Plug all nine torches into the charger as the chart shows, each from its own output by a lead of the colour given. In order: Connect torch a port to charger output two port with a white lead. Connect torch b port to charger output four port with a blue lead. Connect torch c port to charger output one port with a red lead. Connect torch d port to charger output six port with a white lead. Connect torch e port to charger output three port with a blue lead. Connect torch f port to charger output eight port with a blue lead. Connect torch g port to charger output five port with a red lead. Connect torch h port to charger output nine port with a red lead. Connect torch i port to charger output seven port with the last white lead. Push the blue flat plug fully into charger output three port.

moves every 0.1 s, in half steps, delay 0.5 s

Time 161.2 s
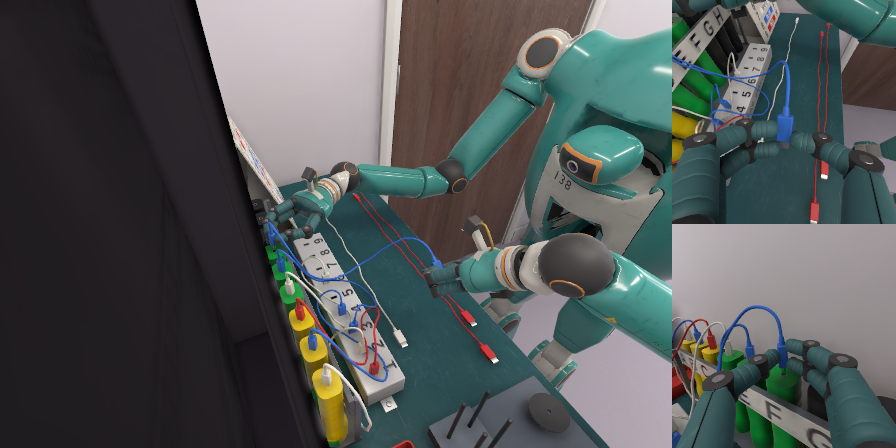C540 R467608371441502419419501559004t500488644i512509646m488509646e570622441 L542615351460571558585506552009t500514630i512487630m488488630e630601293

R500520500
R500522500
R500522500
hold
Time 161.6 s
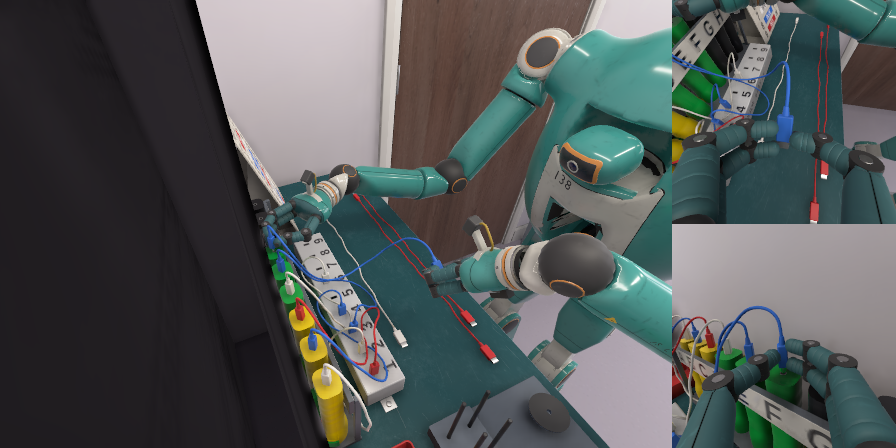C540 R467608370441501419419501559004t500488644i512509646m488509646e570622440 L542615351460571558585506552009t500514630i512487630m488488630e630600293

hold
hold
hold
R500512500t500524488i500479489m500480490
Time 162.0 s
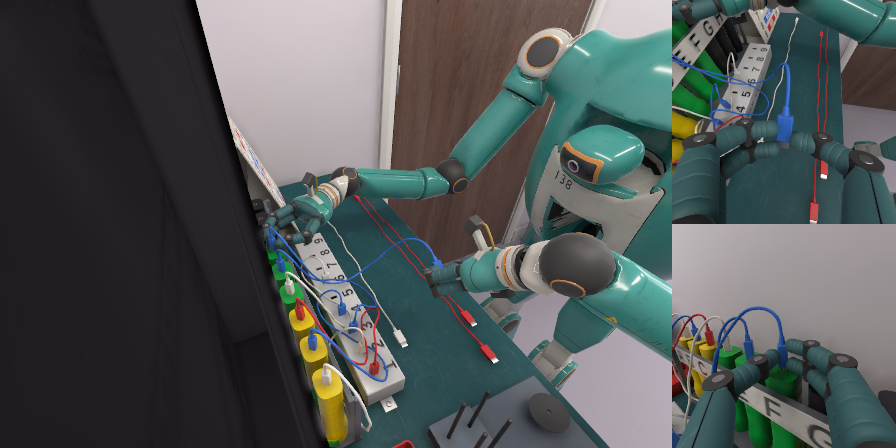C540 R467609370441500419419500559004t500488644i512509646m488509646e570622440 L542615351460571558585506552009t500514630i512487630m488488630e630600293

R500508500t500511495i500490496m500490496
R500506500t500499500i500501500m500501500
R500502500t500498500i500502500m500502500 Li500509495m500508495
R500500497502500497500
R498496496504500498500
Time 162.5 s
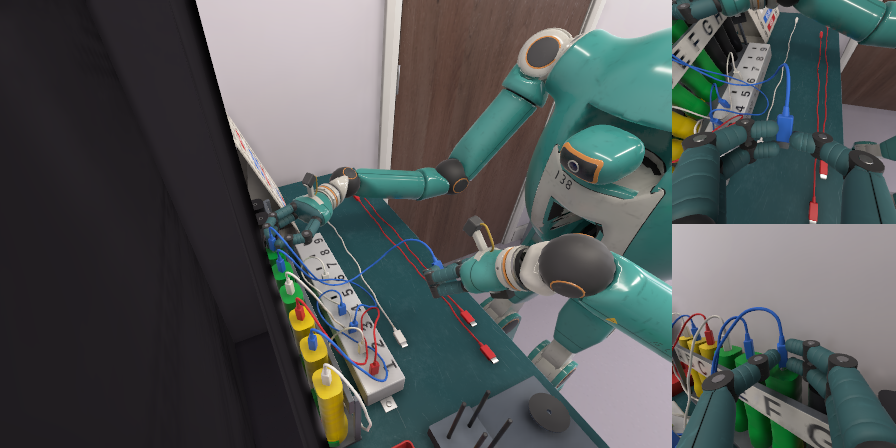C540 R467609370441500419419500559004t500488644i512509646m488509646e570622440 L542616351460571558585506552009t500514630i512487630m488488630e630601293

R499492494507500498500
R501488493507500498500t500497501i500496500
Ri500495500
Ri500495500
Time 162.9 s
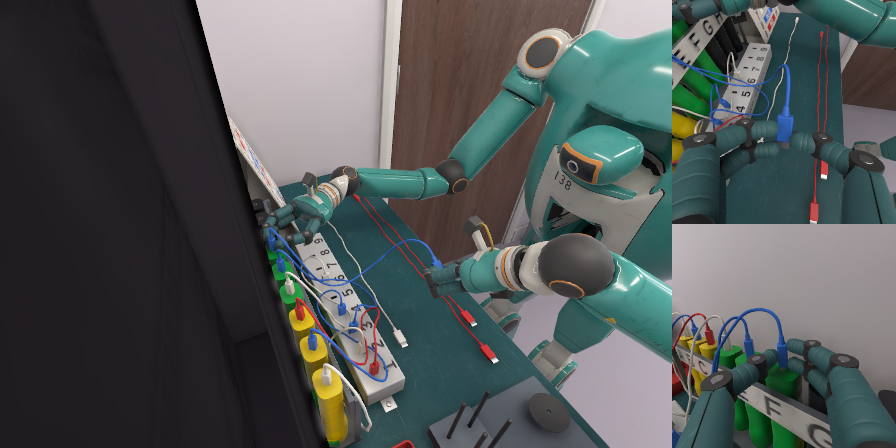C540 R467609370441502419419501559009t500485644i512511647m488511647e570622440 L542616351460571558585506552009t500514630i512487630m488488630e630601293

R500504500i500495500
Rt500510496i500493496m500492497
Rt500522490i500485491m500483492
Rt500523489i500484491m500483492
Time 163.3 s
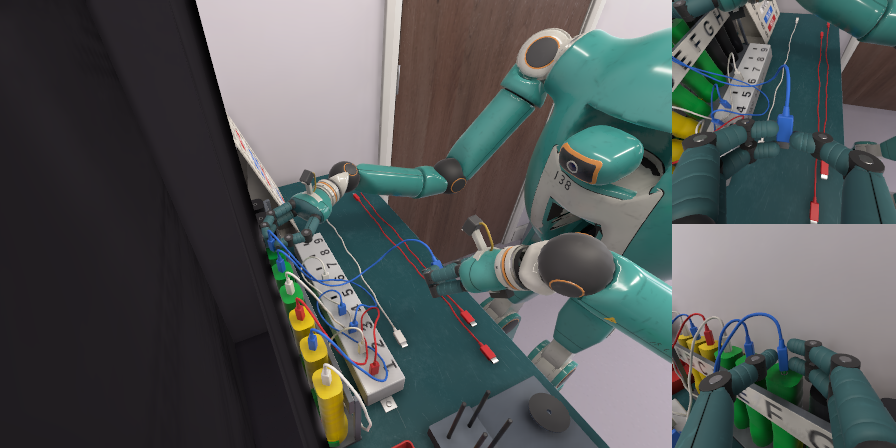C540 R467607369441506419419499559010t500484645i512510647m488512646e569621440 L542615351460571558585506552009t500514630i512487630m488489630e630600293

Rt500519491i500486493m500485493
Rt500520491i500485493m500484493
R500504500500500497500t500524487i500481490m500480490
R499506502493500492500t500526485i500479488m500478489
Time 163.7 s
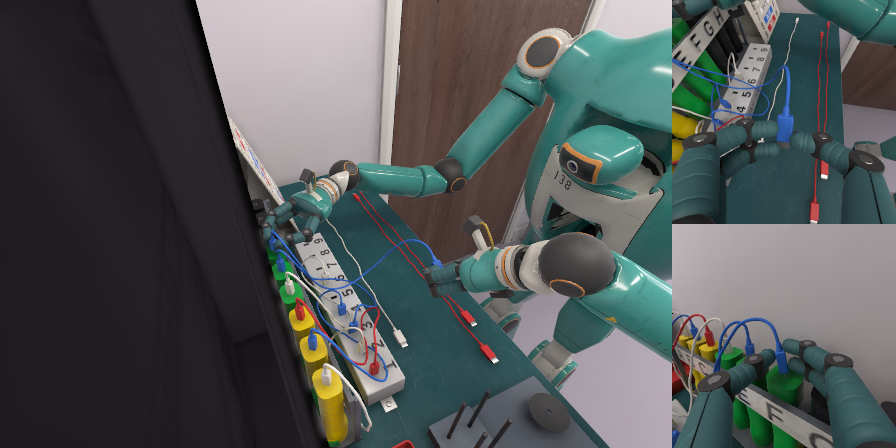C540 R467607369441506419419499559006t500484644i512506646m488510646e569621440 L542615351460571558585506552009t500514630i512487630m488489630e630600293

R498508503487500490500t500526485
R498514503491500493500
R499522502
R500528500
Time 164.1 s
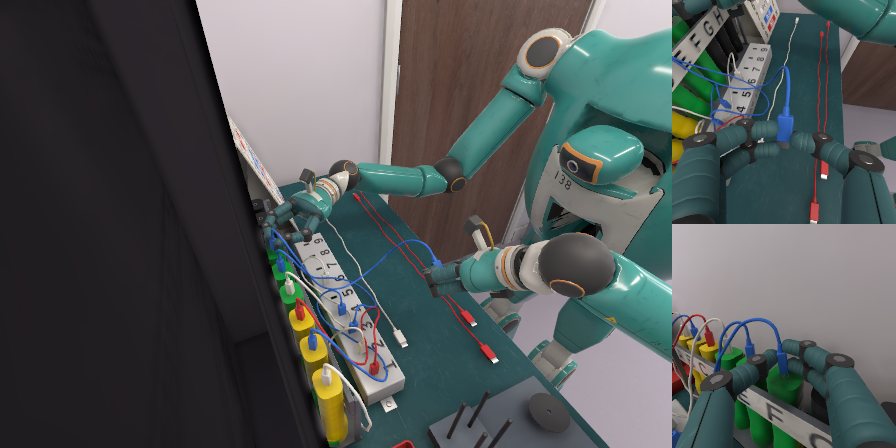C540 R467607369441506419419499559004t500486644i512506646m488510646e569621440 L542615351460571558585506552009t500514630i512487630m488489630e630600293

R500530500
R500528500
R500520500
R500512500
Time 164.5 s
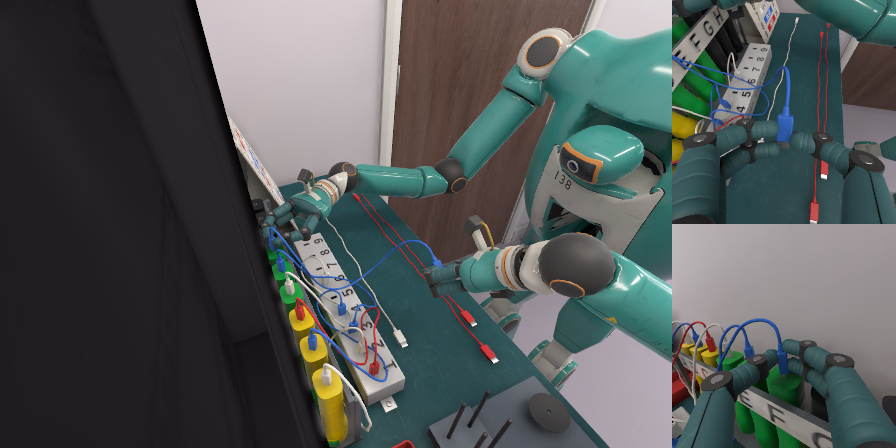C540 R466608370441503419419507559003t500487644i512506645m488509645e569621440 L542615351460571558585506552009t500514630i512487630m488489630e630600293

R500502500
R500500500500500497500
hold
hold
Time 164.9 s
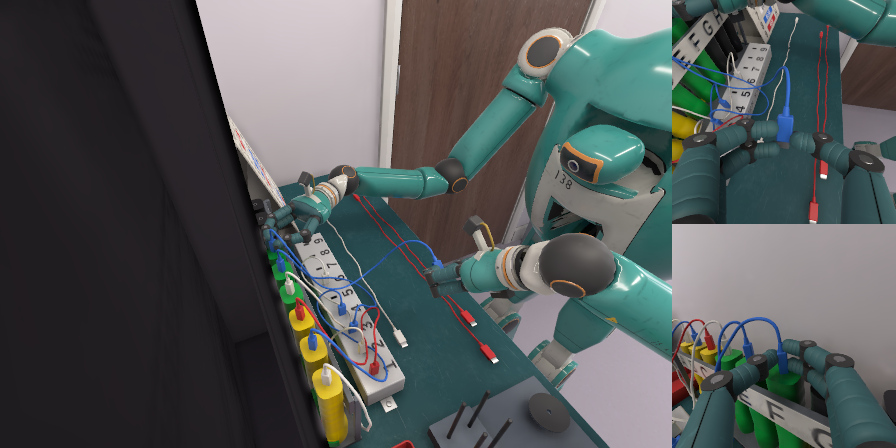C540 R466609370441503419419506559003t500487644i512506645m488509645e569621440 L542616351460571558585506552009t500514630i512487630m488489630e630601293

hold
R502504501i500479489
Rt500519491i500486493m500485493
R500506500t500506498i500500498m500497498
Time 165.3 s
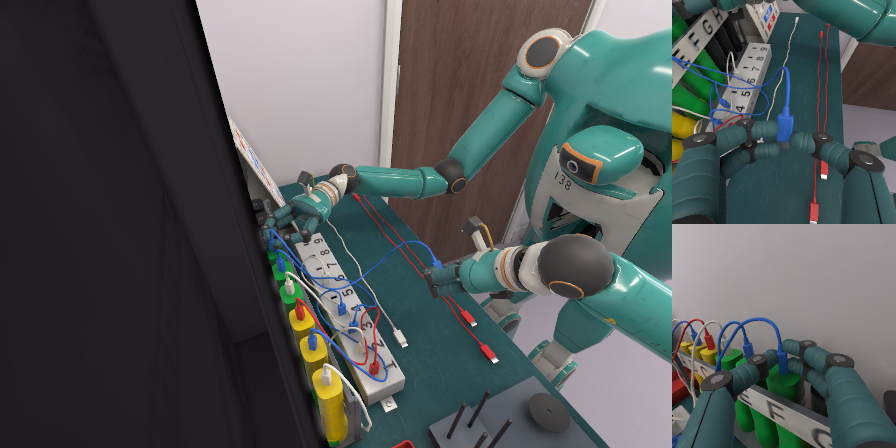C540 R466609370441504419419507559003t500487644i512506645m488509645e569622440 L542616351460571558585506552009t500514630i512487630m488489630e630601293

Rt500497502i500509501m500506501
Rt500496502i500510501m500507501
R500504503t500495502i500510501m500506501
R507504513t500497501i500505501m500506501 L495502503502498501500
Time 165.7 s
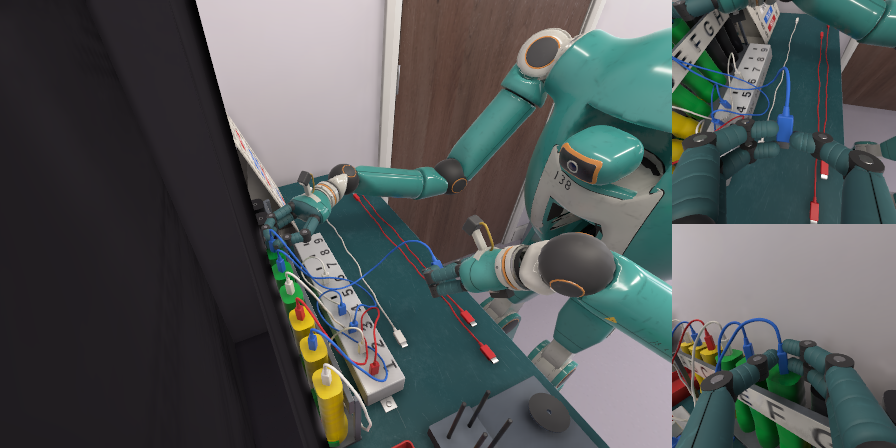C540 R466609370441504419419507559004t500487644i512506646m488509646e570622440 L542615351460571558585506552009t500514630i512487630m488489630e630600293

R517502526502498501500t500499500i500501500 L492502507505498504500
R530498539506494505500e519518528 L487502513509498505500
R539492544514488511500t500496500i500503500m500507500 L482502516512496507500
R542484538522480520500t500493500i500507500m500510500 L480502520514494511500
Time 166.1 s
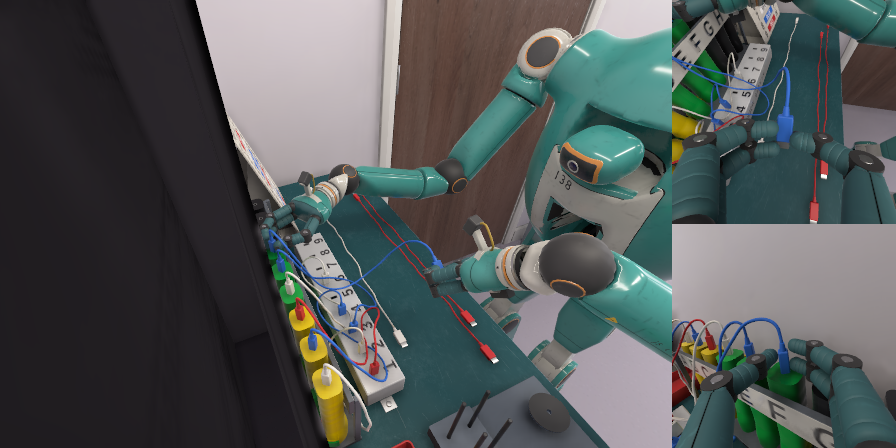C540 R466609369441504419419507559014t500483646i512515646m488514646e570622440 L542615351460571558585506552009t500514630i512487630m488489630e630600293

R543480526532472528500m500506500 L478502521516494512500
R543478516538466532500m500502500 L477504520517494511500
R543476511543464536500m500499500 L476504521517494511500
R541476509543462536500 L476504521516494512500
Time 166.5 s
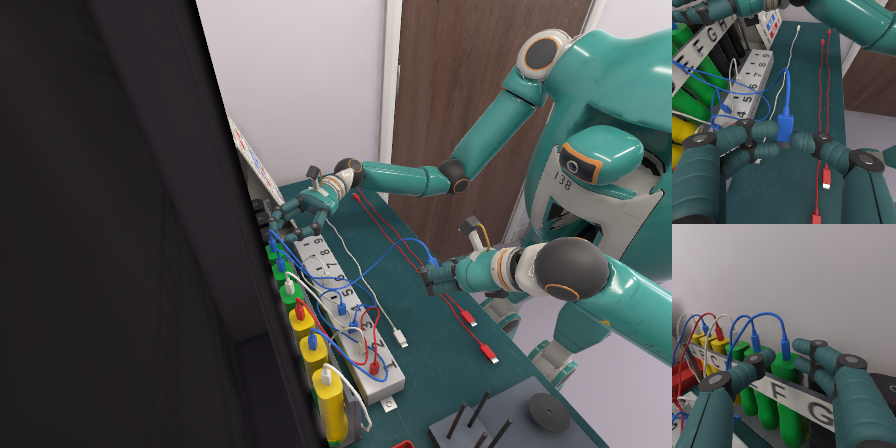C540 R473608377445507417417500555020t500481646i512517647m488519647e573625446 L539616354456566561584506554009t500514630i512487630m488489630e630603295

R541476509542462533500 L476502521516494512500
R541476509544464535500 L476504521517494511500
R542476508543464536500 L477504523516494512500
R539480508543464536500 L477504523516494512500
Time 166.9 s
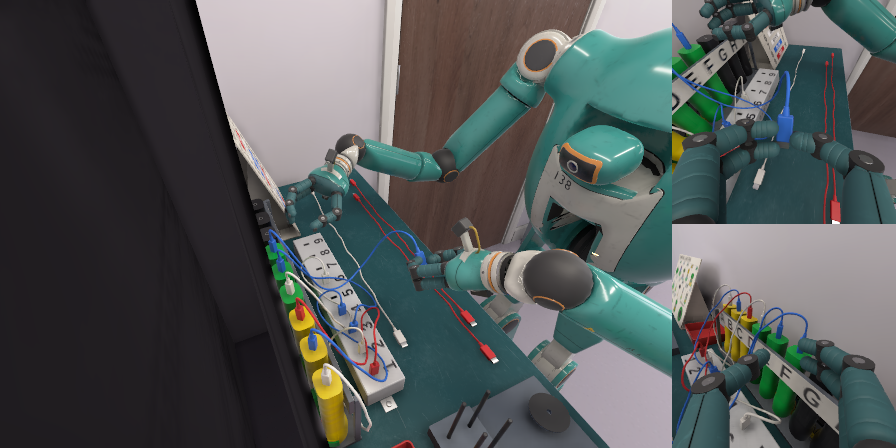C540 R483604381463521410410467530032t500475646i512524647m488525647e568621459 L534616359448553567581506558009t500514630i512487630m488489630e631609300

R539484508542466538500 L477504523517494511500
R541492509538468542500 L476504524517494511500
R543502511535468546500 L476504521516492512500
R541508512534470547500 L476504521516492512500
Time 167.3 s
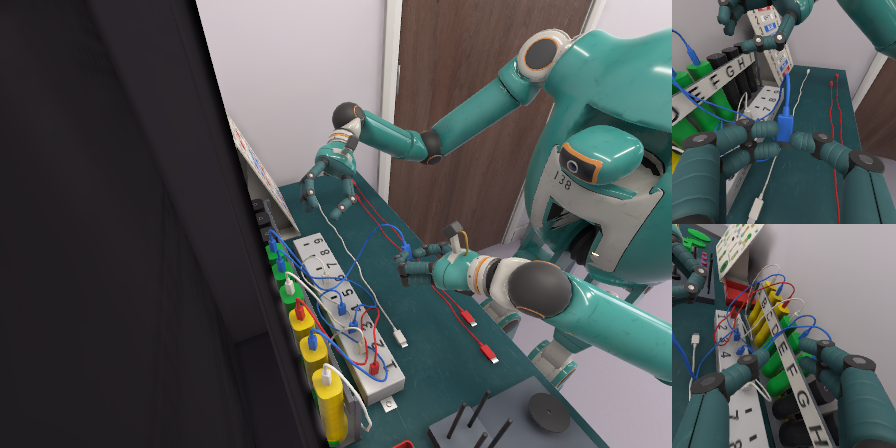C540 R492599383479543412420441490032t500475646i512524647m488525647e558612468 L528616364441540570578506562009t500514630i512487630m488489630e631614307

R540512511533472549500e499488524 L477502523517494511500
R541514512532470550500 L476504524515494510500
R541514512532470550500 L474504523514494511500
R538516510530472549500 L474502523516494512500
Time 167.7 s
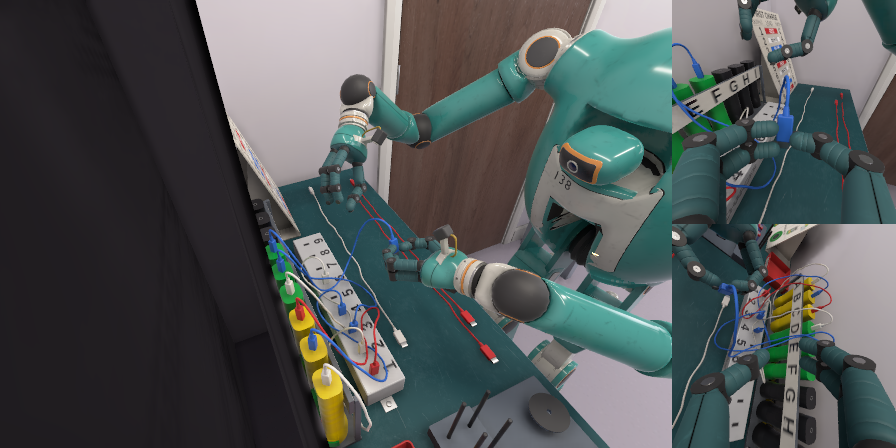C540 R502597385483563424449428452032t500475646i512524647m488524647e553603474 L522616369435526571574504567009t500514630i512487630m488489630e631619315

R535518504528474545500 L477504523517494511500
R522522497523478536500 L478504521515494510500
R509524489516484528500 L481504518513494510500
R500524484510490516500 L486504514509496507500
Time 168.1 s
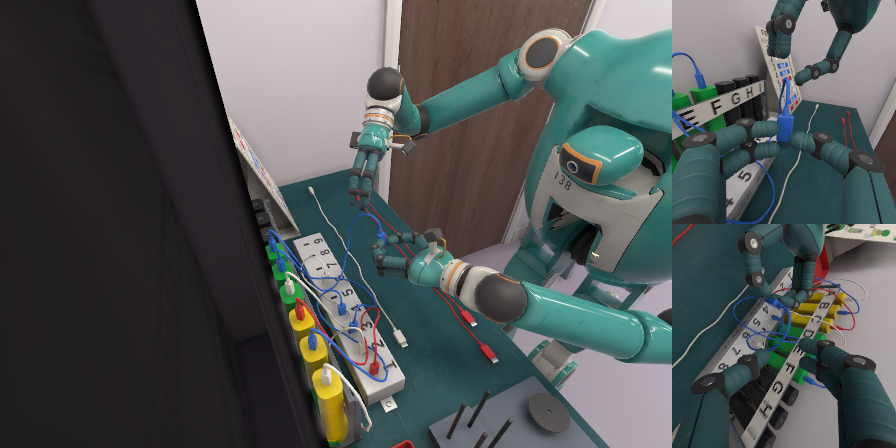C540 R510600388472572436491432427032t500475646i512524647m488524647e553600480 L517616374430511571571502570009t500514630i512487630m488489630e630622324

R491518485505496507500 L491502508506498502500
R492510491 L496500505
L499500502502498501500
hold
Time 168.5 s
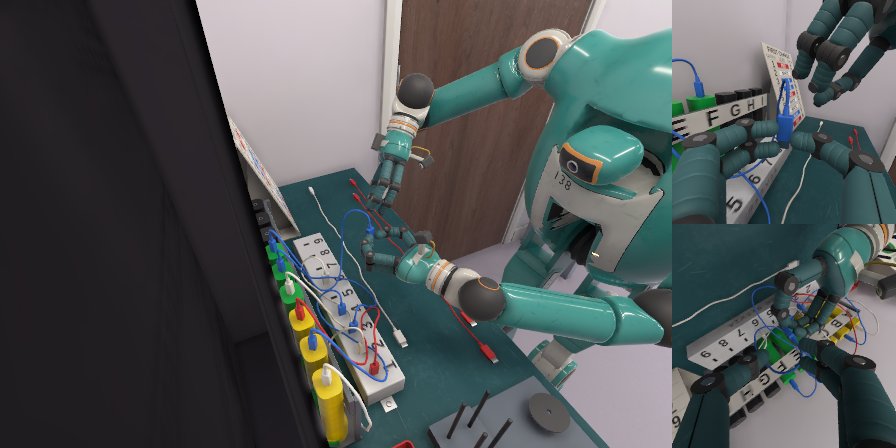C540 R515605387461573444522448417032t500475646i512524647m488524647e553598483 L512617379427497568568499573009t500514630i512487630m488489630e628623334

L500500500500500500500t500490494i500508496m500508496
R500500497t500505500i500496500m500495500
R493506492501500496500t500506500i500495500m500494500
R487510490499500492500t500506500i500495500m500494500
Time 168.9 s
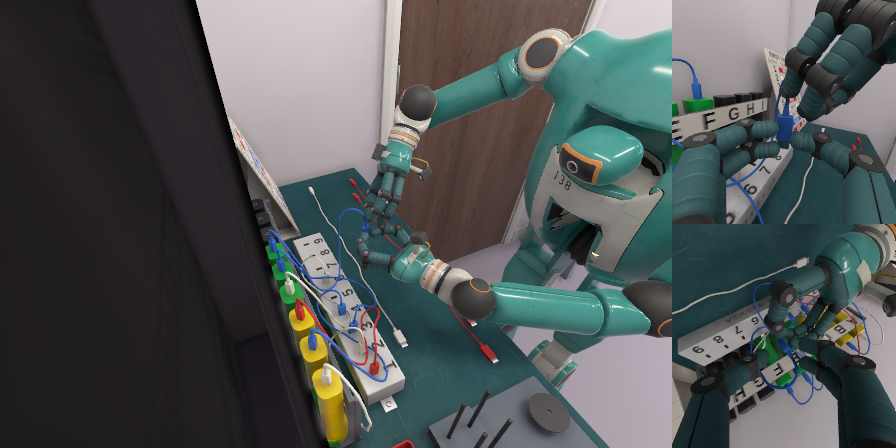C540 R514607385460573445525451416032t500475646i512524647m488524647e553599482 L511617380426494567567498574009t500514630i512487630m488489630e628623337

R483514489t500506500i500495500m500494500
R483516489t500506500i500495500m500494500
R486514492t500506500i500495500m500494500
R489508494t500506500i500495500m500494500
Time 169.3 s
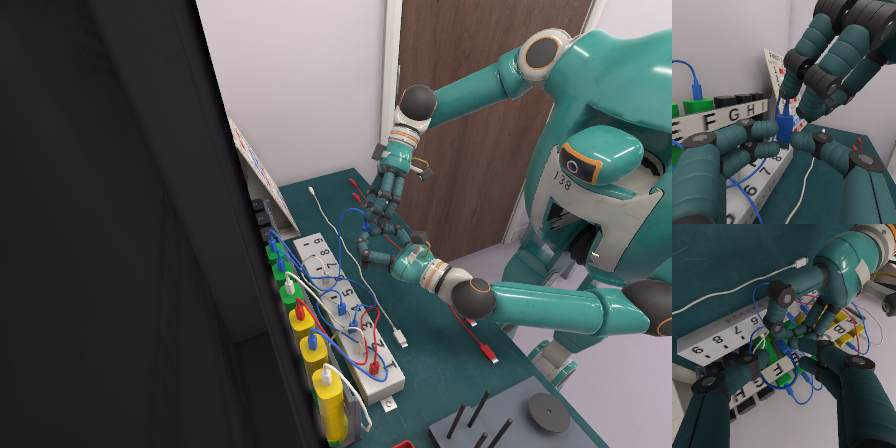C540 R514608385461574445524451416025t500479646i512521647m488521647e552599481 L511617380426494567567498574009t500514630i512487630m488489630e628623337

R494504498t500506500i500495500m500494500
Rt500506500i500495500m500494500
Rt500506500i500495500m500494500
Rt500500499i500494500m500499499
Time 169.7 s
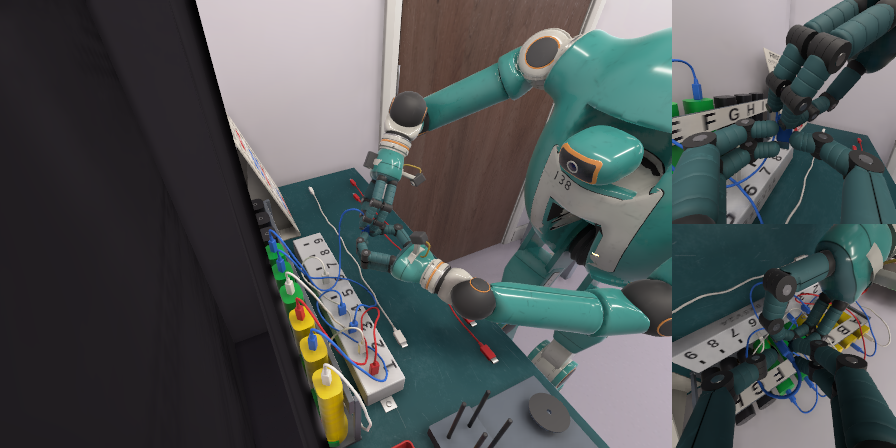C540 R510611382463574445523449417012t500486646i512516647m488515647e552599479 L511617380426494567567498574009t500514630i512487630m488489630e628623337

Rt500512494i500491496m500490495
Rt500523486i500483491m500482490
Rt500531480i500477487m500476487
hold
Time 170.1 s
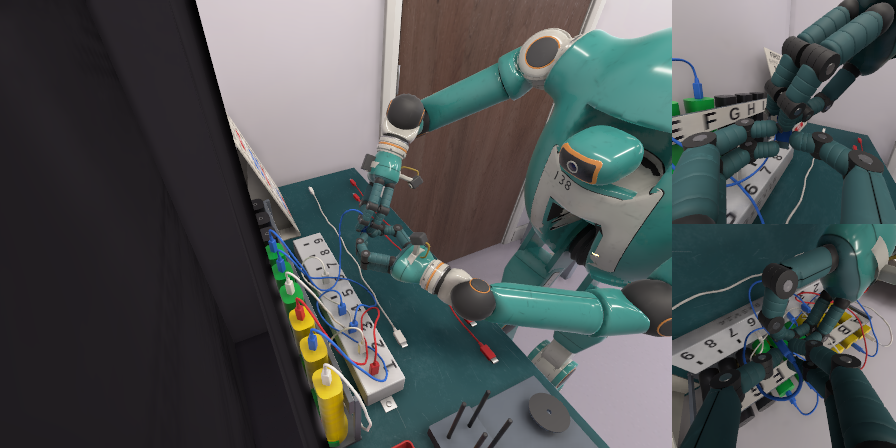C540 R510611382463574444523449417002t500491646i512512647m488510648e552599479 L511617380426494567567498574009t500514630i512486631m488488630e628623337

Rt500527482m500484491
Rm500485492
Lt500493496i500507496m500506496
Rt500524484i500478489m500487493 L500500500t500498499i500502499m500502499
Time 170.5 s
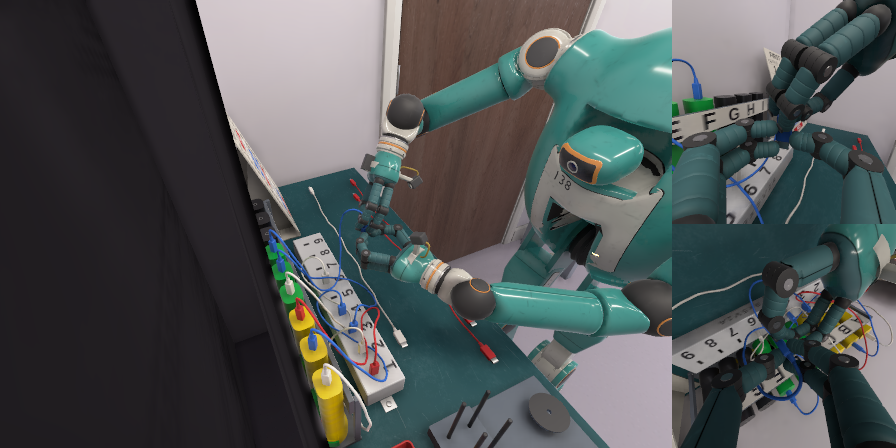C540 R509611382462574445523449417000t500495644i512511646m488501643e552599479 L511617380426494567567498574009t500514630i512486631m488488630e628623337

Rt500520488i500482492m500490495 L501500498t500501500i500499500m500499500
Rm500491495 Lt500502500i500498500m500498500
Rt500519489i500483492m500491496 L501500498t500504500i500496500m500496500
L509502492t500505500i500495500m500495500
R497500500 L518504484t500506500i500494500m500494500
R489500504500504500500 L535504469498502499500t500504500i500497500e532512466
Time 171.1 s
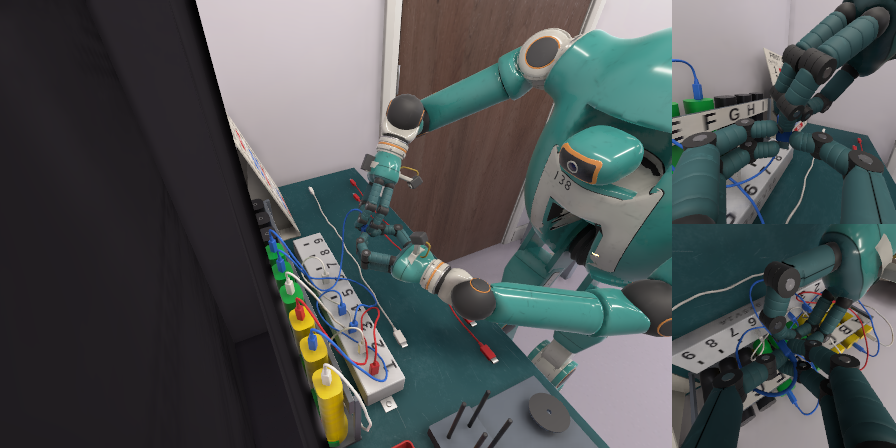C540 R509611382462574445523450417000t500495644i512511646m488500643e552599479 L511617380426494567567498574010t500514630i512486631m488488630e628624337

R479500511500508500500 L549502457495502496500
R460504522502514501500 L561502449489504491500
R441506530500520503500 L569502445481506488500
R428506533500524503500 L570502443475508483500
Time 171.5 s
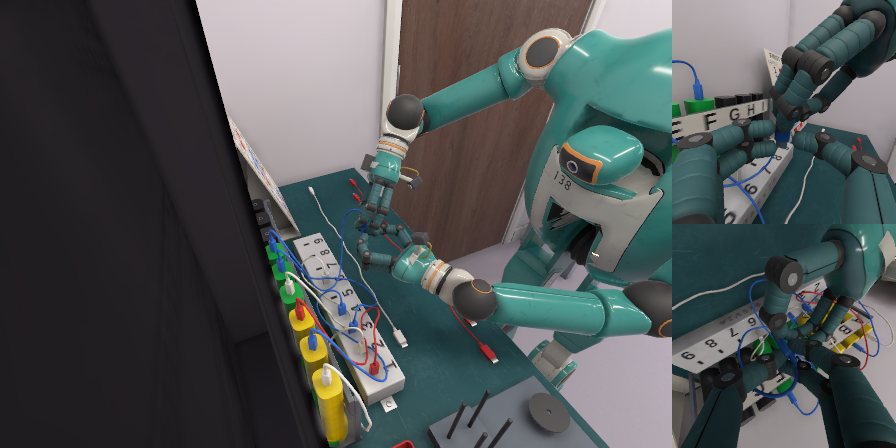C540 R509611382462574445523449417000t500495644i512512646m488500643e552600479 L512617379426494567567498574018t500518630i512482631m488484631e630625336

R422508538500526503500 L571500442470508479500
R426512536500524503500 L570500443469508478500
R437524532500522503500 L570500446469510475500
R451542523500518503500t500522487i500480491m500489494 L572500444469510475500
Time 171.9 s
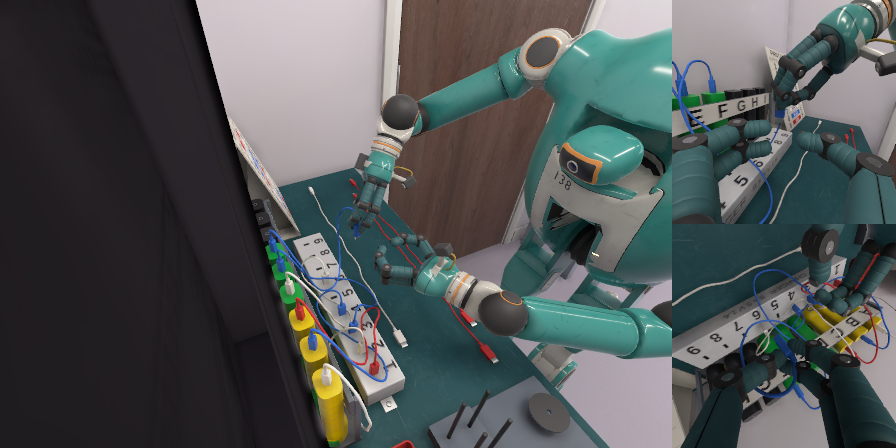C540 R502612386458574448516450415000t500495644i512512646m488500644e552599480 L524618369427502569569500573024t500521630i512480631m488480631e641627321

R468560515500512503500t500520488i500481492m500490495 L570500443467510477500
R487570507t500523486i500479490m500488493e522534497 L569500445467510477500
R498570503t500522486 L568498446467510477500
R500554500t500519489i500482492m500491495 L564500451472510478500
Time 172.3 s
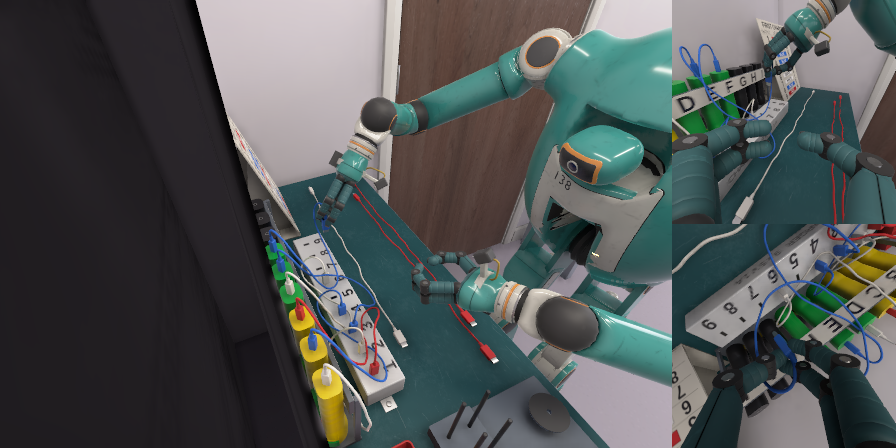C540 R486614394448574457502450413000t500495644i512512646m488500644e551598479 L540619356433529569573505568024t500521630i512480631m488480631e650620302

R500534500t500517491i500484494m500493497 L555500456475508480500
R500518500t500512494i500488496m500497499 L540502468481506485500
Rt500515492i500486494m500494497 L526500480487504490500
Rt500518490i500483493m500491496 L513500490
